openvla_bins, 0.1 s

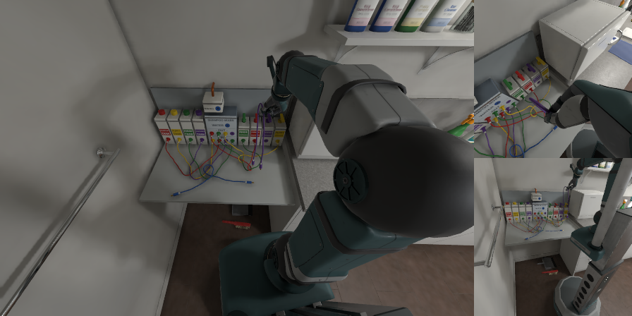R 101 -178 630, -61 27 75, 79 9 61, 0, tips 15 43 124, 17 51 126, 6 45 63. Base. Head -10 49. Camera 1660, 0 -65 -76

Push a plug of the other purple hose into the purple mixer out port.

128 128 128 128 128 128 1 128 128 128 128 128 128 128 128 128 128 128 128 128 128
